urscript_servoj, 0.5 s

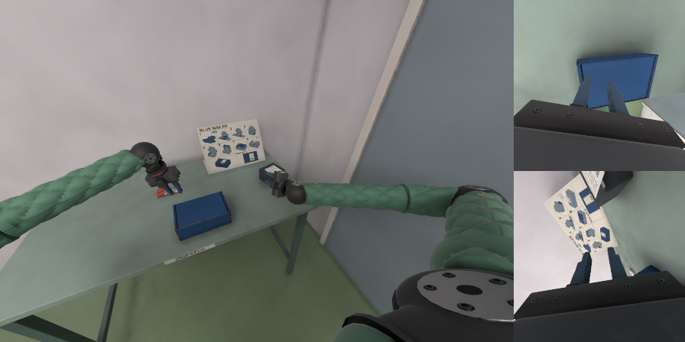R joints 42 72 -65 128 -9 -47 10, 734 -337 1012, 95 13 -29, -31 22 -93, 30. L joints 73 39 -75 104 79 -83 49, 784 82 1025, 9 -22 -97, -24 -95 19, 30. Torso joints 752. Base. Camera 144 -36 1528, 75 -31 -58, -38 -93 0
servoj([0.7323, 1.2501, -1.1384, 2.2347, -0.1652, -0.8164, 0.1819]) # right
rq_move(185) # right
servoj([1.2748, 0.6808, -1.3156, 1.8206, 1.3734, -1.4447, 0.8596]) # left
rq_move(186) # left
set_torso([0.752])
set_base([0.000, 0.000, 0.0000])

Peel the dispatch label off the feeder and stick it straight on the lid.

servoj([0.7805, 1.3681, -1.1840, 2.1094, -0.1718, -0.5739, -0.1108]) # right
servoj([1.3385, 0.6404, -1.3597, 1.7786, 1.3901, -1.6630, 1.1451]) # left
set_base([0.000, 0.000, 0.0003])
